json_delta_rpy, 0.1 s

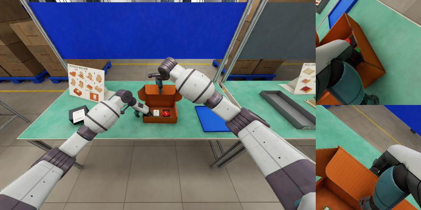R 813 -15 213, -1 0 -100, 99 15 0, 34, tips 21 29 154, 30 83 155, 5 83 154. L 703 119 29, 21 10 -97, 2 99 10, 50, tips 22 -22 153, 30 -93 155, 6 -93 155. Base. Head 0 45. Camera 170 0 690, 71 0 -71, 0 -100 0

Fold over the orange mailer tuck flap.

{"right": {"position": {"x": -4.5, "y": 0.1, "z": 9.0}, "rotation": {"roll": 0.0, "pitch": -0.8, "yaw": 0.0}, "grip": 0.15, "thumb": {"thumb_x": 0.4, "thumb_y": 1.6, "thumb_z": -0.4}}, "left": {"grip": 0.44}}
